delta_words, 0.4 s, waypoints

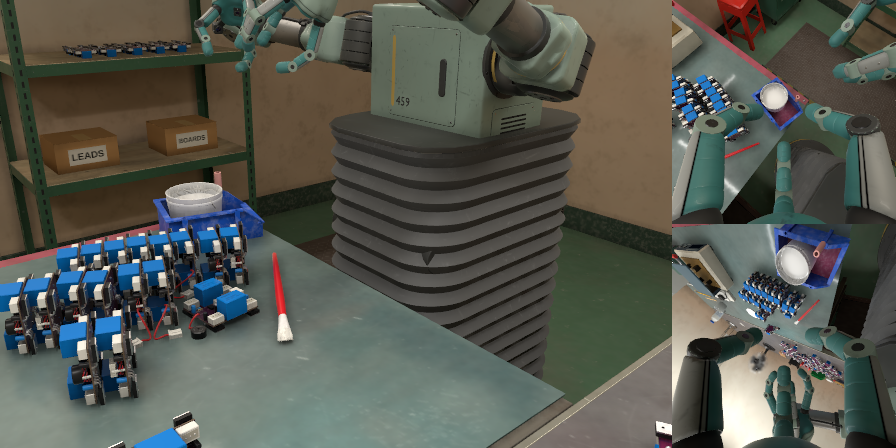R -187 105 1111, -8 70 -71, 99 15 3, 56, tips 0 -36 146, 31 18 146, -31 18 146. L -110 89 995, -64 74 19, -16 -37 92, 55, tips 0 36 147, 30 -18 147, -31 -18 146. Camera 410, 0 36 93, 100 0 0

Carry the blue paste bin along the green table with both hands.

R down 102 open 1t500500500i500500500m500500500 L right 1 down 102 open 1t500500500i500500500m500500500
